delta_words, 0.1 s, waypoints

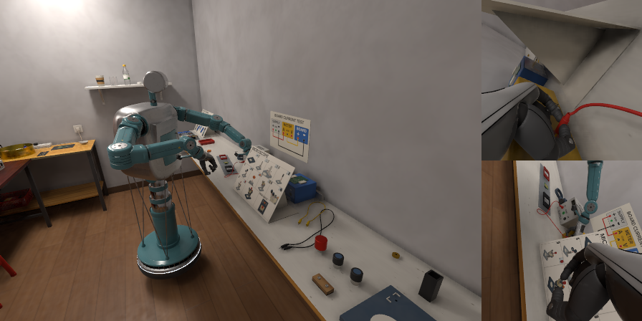R -167 495 1105, 30 94 -16, 46 0 89, 8, tips 17 30 107, 18 63 108, 6 44 74. L 86 657 1447, 19 98 10, -46 0 89, 1, tips 18 -35 106, 18 -57 107, 7 -45 63. Base. Camera 698, -1 36 93, 100 4 0

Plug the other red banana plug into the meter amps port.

R right 1 up 1 tipaway 0 close 1t500500499i500500500m500500499 L right 2 down 2 away 1 ccw 1 close 1t500497498i501505498m500500500 B500500500
